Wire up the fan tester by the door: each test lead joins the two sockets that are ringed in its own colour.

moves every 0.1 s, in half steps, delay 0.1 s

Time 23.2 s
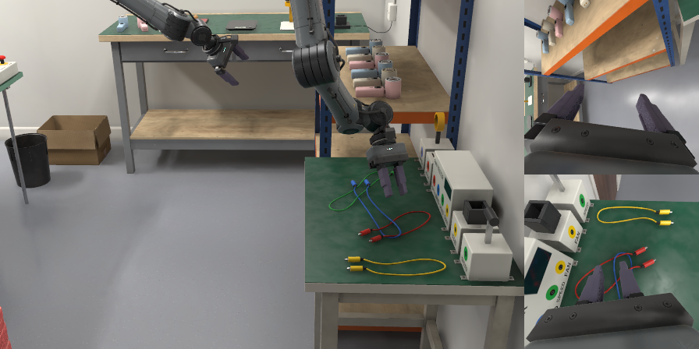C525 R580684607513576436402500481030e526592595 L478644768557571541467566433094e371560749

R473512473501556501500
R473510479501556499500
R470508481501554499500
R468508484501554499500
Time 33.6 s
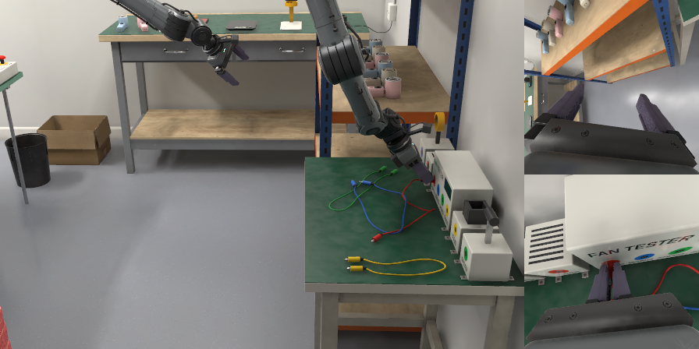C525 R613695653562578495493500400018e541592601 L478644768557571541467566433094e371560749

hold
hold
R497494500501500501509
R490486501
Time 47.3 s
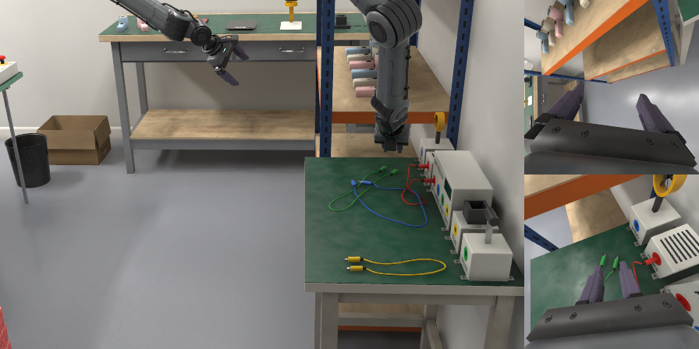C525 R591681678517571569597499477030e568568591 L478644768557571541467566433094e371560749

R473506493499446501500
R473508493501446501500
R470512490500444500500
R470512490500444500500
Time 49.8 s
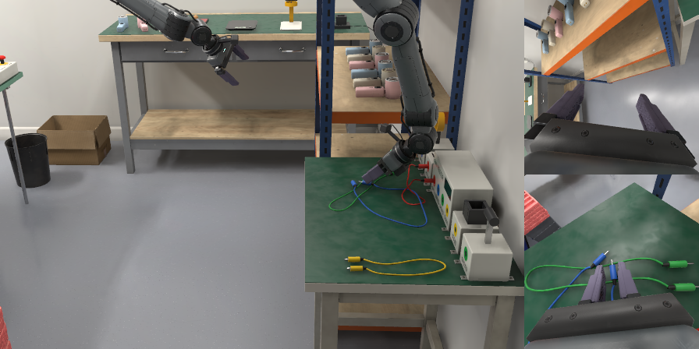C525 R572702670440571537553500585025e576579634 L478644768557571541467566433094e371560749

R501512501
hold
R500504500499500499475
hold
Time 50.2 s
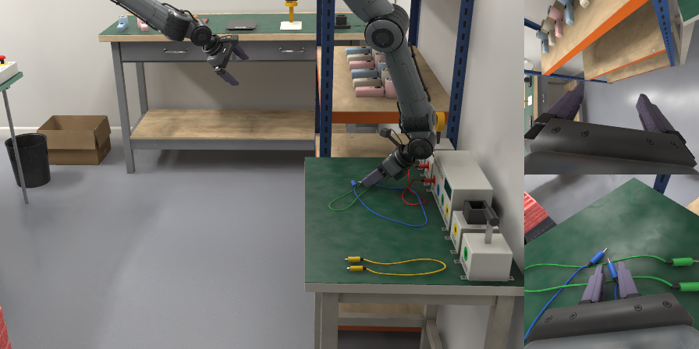C525 R572704671440570538553500585025e573582637 L478644768557571541467566433094e371560749

hold
hold
hold
hold
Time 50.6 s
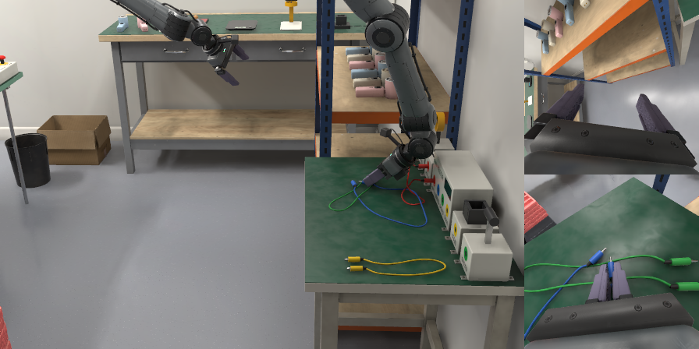C525 R572704671440571538553500585011e573582637 L478644768557571541467566433094e371560749

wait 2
R497494497
R497482497500502500500
R501464496500506500500
R504452496500510500500
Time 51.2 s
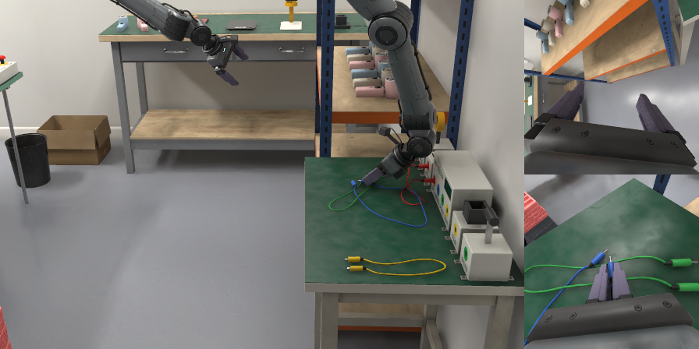C525 R572703671440571538554500584011e576579634 L477644768557571541467566433094e371560749

R509460494500522500500
R510476493501538501500
R511490489501548501500e489490426
R517496486501552501500
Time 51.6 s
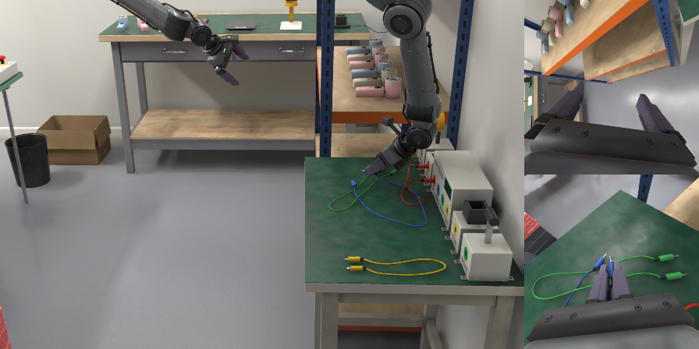C525 R574695670448571548567500574011e581571621 L478644768558571541467566433094e371560749

R520498486503556500500
R520500483501556499500
R521500482500556500500
R520500483501556501500
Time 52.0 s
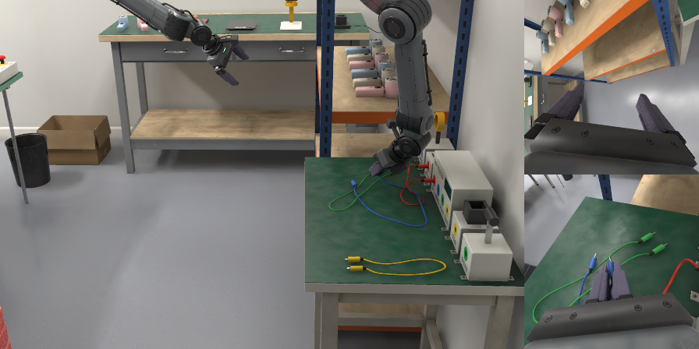C525 R578694666471570565591500541011e576570605 L477644768557571541467566433094e371560749

R520500480503556500500
R520500480501556499500
R520500480501554499500
R521498479501554499500
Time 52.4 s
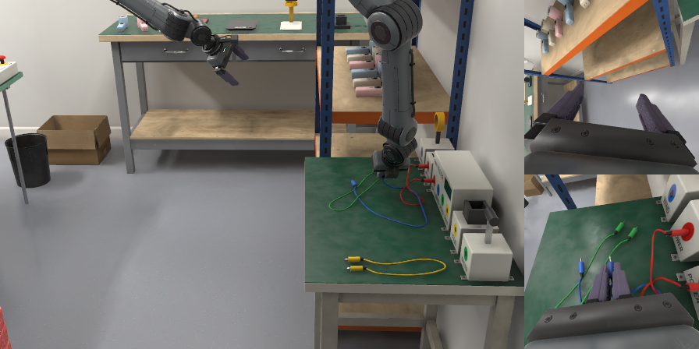C525 R582694662501570572600500499011e568571595 L477644768557571541467566433094e371560749

R520498478500556500500
R519500476500556500500
R519500476501554499500
R517500475501554499500
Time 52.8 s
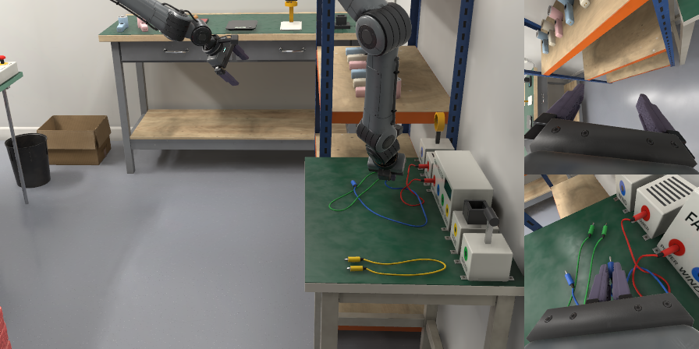C525 R587693657530569565591500458011e560573589 L478644768557571541467566433094e371560749

R519500473501556499500
R519500473499556499500
R516500473499554499500
R517500472501554499500
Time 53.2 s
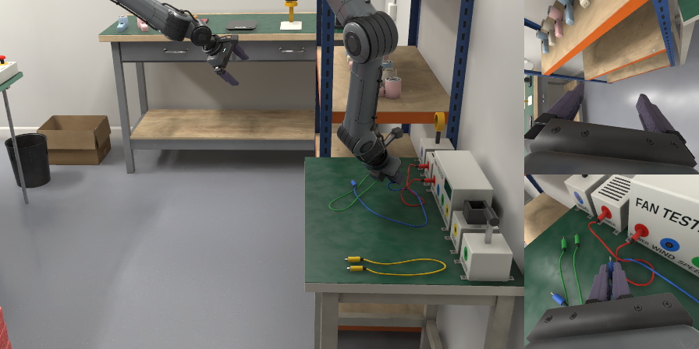C525 R591693651555569548566500424011e553577587 L477644768557571541467566433094e371560749

R516500470501556499500
R516500470499556499500
R513500470499554499500
R514500472500552500500
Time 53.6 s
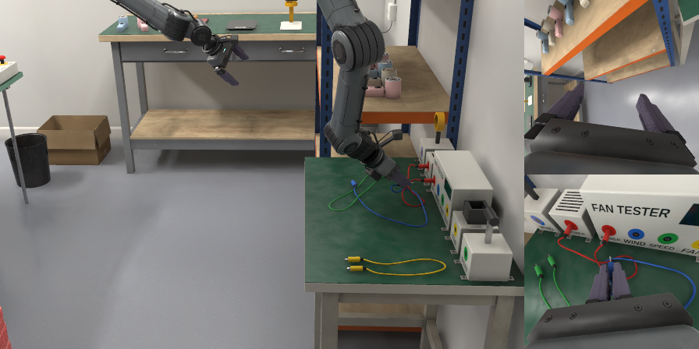C525 R595693645570568521529500404011e547582589 L478644768557571541467566433094e371560749

R520502475500544500500
R528506480499532499500
R538506488499518499500e510508518
R540504495
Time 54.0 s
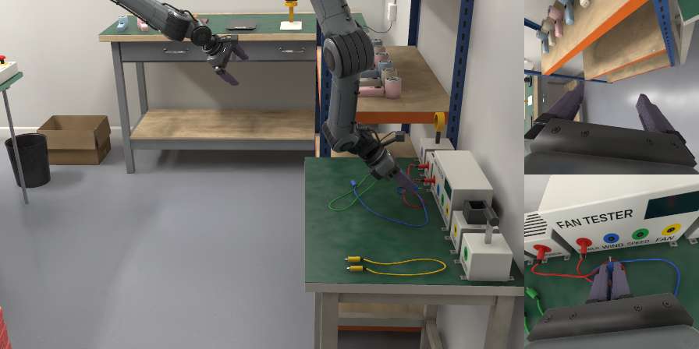C525 R599694639574568497496500400011e543587593 L478644768557571541467566433094e371560749

R530502496500502500500
R514502497
R506500500
hold
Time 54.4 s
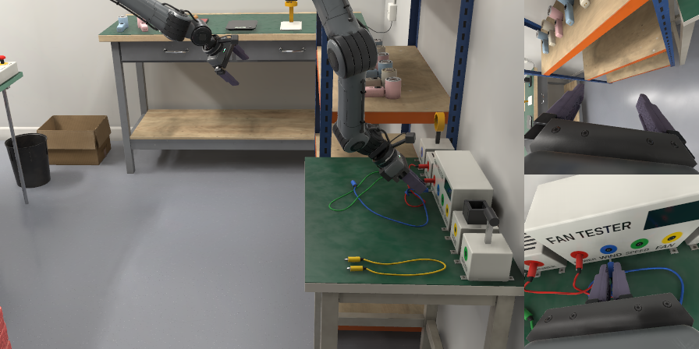C525 R605695638573568494492500400011e546587595 L478644768557571541467566433094e371560749

hold
R501500501
hold
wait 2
R506500500
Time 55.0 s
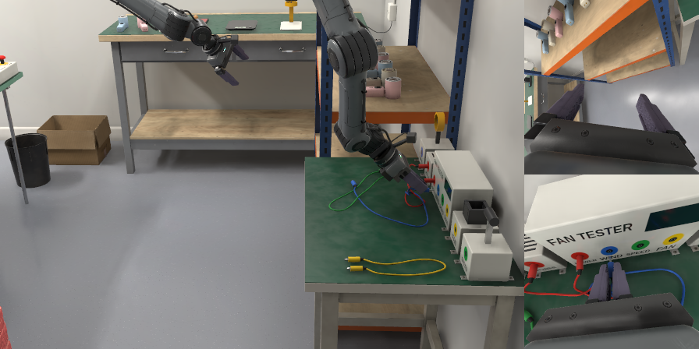C525 R606695638573568494493500400011e546587595 L478644768557571541467566433094e371560749

R513500499
R516498499
R513500499
R510500499
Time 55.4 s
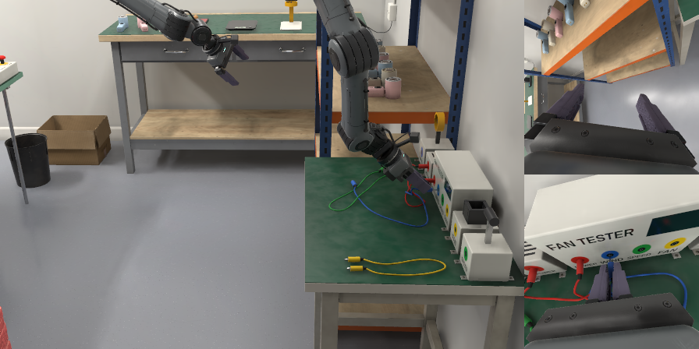C525 R608694638573568494493500400011e547586595 L478644768557571541467566433094e371560749

R511500500
R516498499
R518496499500500497500
R524494499
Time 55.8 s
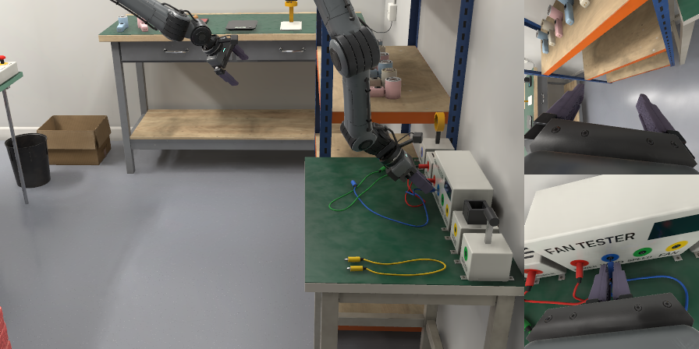C525 R610695638573568494493500400011e547586595 L477644768557571541467566433094e371560749

R528494497500500494500
R531492497
R537490498501502493500
R544488496
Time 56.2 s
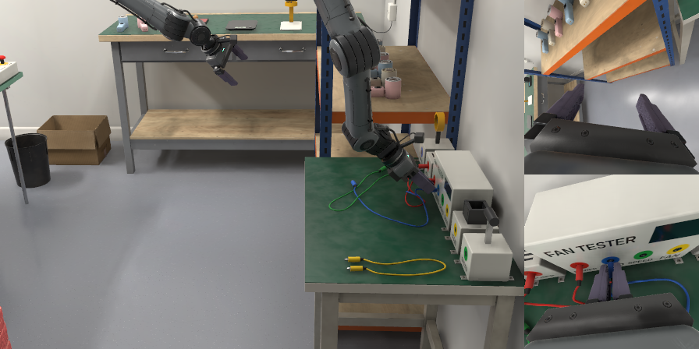C525 R611695638573568495493500400011e548586596 L477644768557571541467566433094e371560749

R547486496500502492500
R541486496
hold
hold
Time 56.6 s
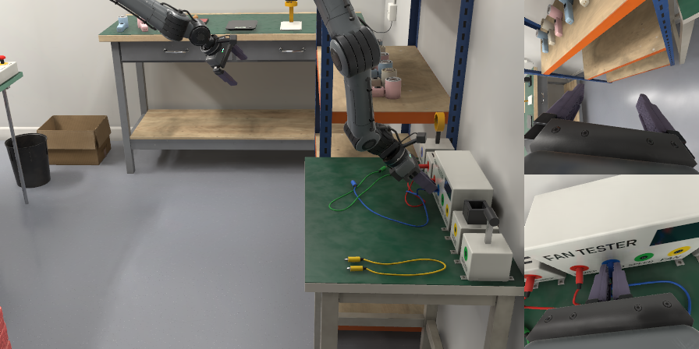C525 R612695638573568494492500400011e548586596 L476644768557571541466566433094e371560749

R528490497501500493500
R517494497501500496500
R506498500500500497500
R496502501500500500500
R493502501
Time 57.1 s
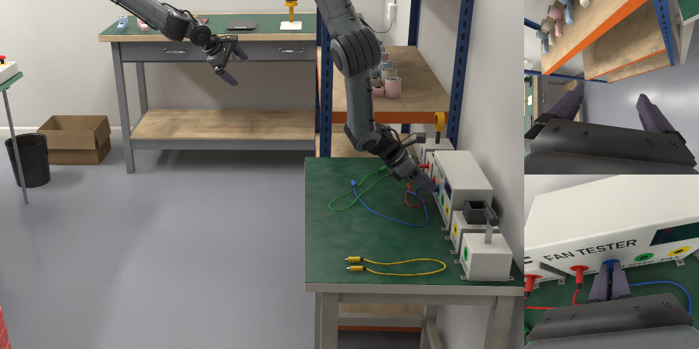C525 R612695638574568495493500400011e548586596 L477644768557571541467566433094e371560749

hold
hold
R493502501499500501510
hold
hold
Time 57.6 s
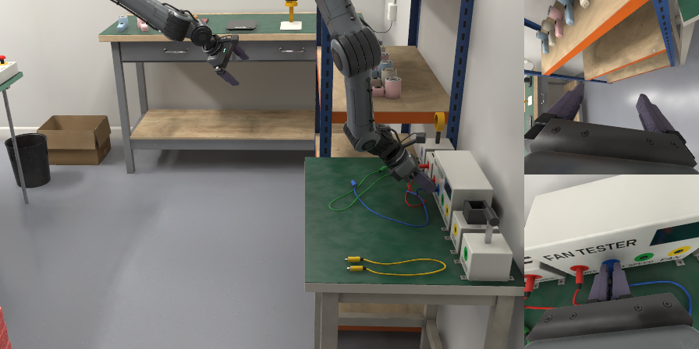C525 R612695638574567494493500400011e548586596 L478644768557571541467566433094e371560749

hold
hold
hold
R500498500500500500509
